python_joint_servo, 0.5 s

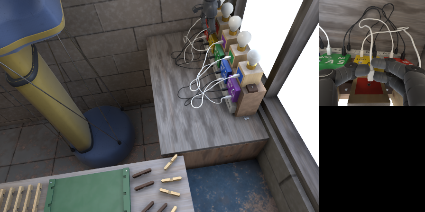R joints 87 38 -106 92 -66 -5 66, 826 -210 996, 8 8 -99, 21 97 9, 3, tips 0 -15 157, 15 7 160, -15 13 160. Torso joints 914. Camera 297 -1047 1683, 14 57 -81, 93 -36 -10
arm.servo_j([1.521, 0.659, -1.846, 1.613, -1.157, -0.081, 1.155])
arm.gripper.move(0.003)
arm.move_thumb(0.000, -0.015, 0.157)
arm.move_index(0.015, 0.007, 0.160)
arm.move_middle(-0.015, 0.013, 0.160)
torso.move(0.914)

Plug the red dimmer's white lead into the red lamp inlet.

arm.servo_j([1.517, 0.644, -1.843, 1.568, -1.165, -0.057, 1.143])
arm.gripper.move(0.000)
arm.move_thumb(0.000, 0.002, 0.147)
arm.move_index(0.015, -0.008, 0.150)
arm.move_middle(-0.015, -0.002, 0.151)
